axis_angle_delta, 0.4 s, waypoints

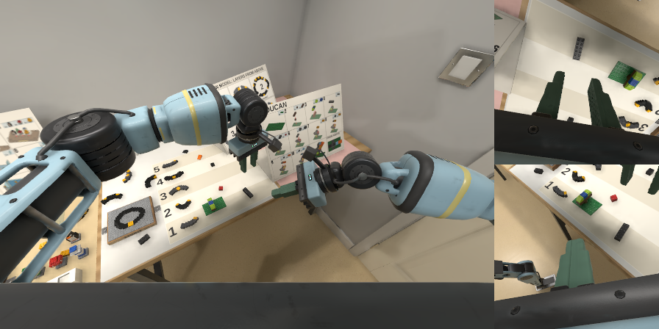R 417 -84 169, 9 79 -61, 99 -12 0, 0. L 530 -5 161, 0 0 -100, -64 77 0, 31. Base. Head 0 48. Camera 150 0 588, 67 0 -74, 0 -100 0

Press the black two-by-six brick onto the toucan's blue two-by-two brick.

right position: 0.1 0.2 0.0
left position: -0.5 0.1 -8.9
